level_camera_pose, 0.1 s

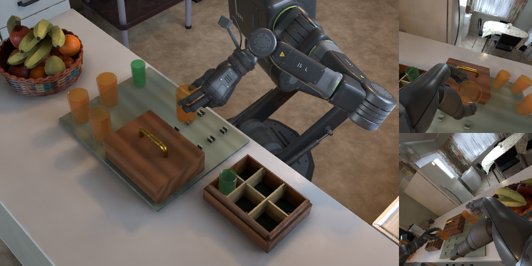R -204 737 1347, 55 19 -81, -83 2 -56, 96, tips 15 -12 123, 21 106 124, 4 106 125, -13 107 122, -28 104 102. L -13 883 943, -69 69 21, 30 0 96, 49, tips 15 -13 124, 24 -77 126, 7 -77 125, -10 -41 57, -22 -41 52. Base. Camera 1039, 1 73 68, 100 -2 0
R449684587555519419417502444096t500500500i500500500m500500500r500500500l500500500 L497721486431569521530500596049t500500500i500500500m500500500r500500500l500500500 B500500500

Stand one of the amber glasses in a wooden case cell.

L504719474430569515520500598034t502482497i499509499m500510498r499499499
